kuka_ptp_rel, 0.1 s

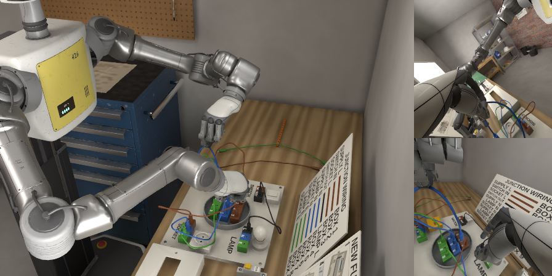R joints 54 47 -58 107 67 -51 36, 639 -55 172, -22 28 -93, 80 60 0, 14, tips 15 29 134, 16 72 136, 7 47 80, -10 43 71. L joints 53 38 -33 108 104 -73 -36, 563 5 290, -8 -34 -94, 20 92 -34, 0, tips 19 -47 123, 20 -58 125, 7 -48 68, -11 -46 60. Torso joints 800. Base. Camera 912 -895 966, -30 77 -56, 94 35 -3

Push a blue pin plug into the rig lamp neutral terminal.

R: PTP_REL {A1 -0.73, A2 -0.47, A3 -0.22, A4 1.22, A5 -3.36, A6 0.23, A7 1.63}
R: GRIP(20.0)
R: SET_thumb({thumb_x -1.0, thumb_y -2.0, thumb_z 0.0})
R: SET_index({index_x 0.0, index_y 2.0, index_z 0.0})
L: GRIP(0.2)
